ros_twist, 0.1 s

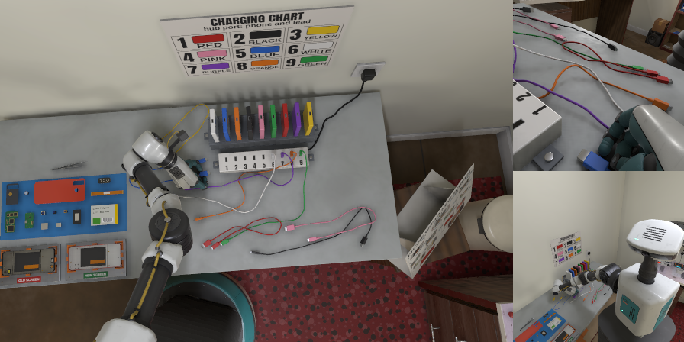R 29 -642 816, -37 -26 -89, -60 80 2, 11, tips 17 29 105, 18 66 108, 6 44 74, -10 40 66, -21 39 59. Base. Camera -201 -484 2091, 5 -16 -99, -97 -23 -1

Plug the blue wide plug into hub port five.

twist: {linear: {x: 0.000, y: 0.000, z: 0.000}, angular: {x: 0.00, y: 0.00, z: 0.00}}
gripper: {position: 0.012}
thumb: {thumb_x: 0.000, thumb_y: 0.000, thumb_z: 0.000}
index: {index_x: 0.000, index_y: 0.000, index_z: 0.000}
middle: {middle_x: 0.000, middle_y: 0.000, middle_z: 0.000}
ring: {ring_x: 0.000, ring_y: 0.000, ring_z: 0.000}
little: {little_x: 0.000, little_y: 0.000, little_z: 0.000}
cmd_vel: {linear: {x: 0.000, y: 0.000}, angular: {z: 0.00}}
